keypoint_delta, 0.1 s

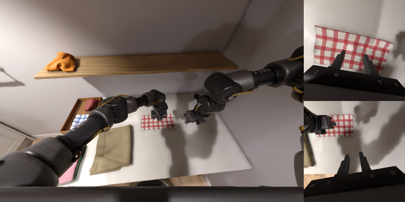R 214 503 298, -6 98 20, 97 1 26, 29. L 48 689 435, -1 97 24, 100 0 5, 54. Base. Head 0 48. Camera 1524, 0 74 67, 100 0 0

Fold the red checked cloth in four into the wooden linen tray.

R500500500 L500515500500500499500500499 B500500500 E499500
